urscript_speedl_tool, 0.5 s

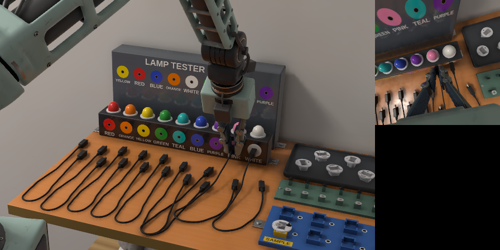R 112 559 1108, 14 91 40, 95 0 -32, 11. Camera 610, 1 42 91, 100 -2 0

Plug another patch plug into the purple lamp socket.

speedl(in_tool([-0.003, 0.000, -0.010, 0.01, -0.01, 0.01]), a=5)
rq_move(214)
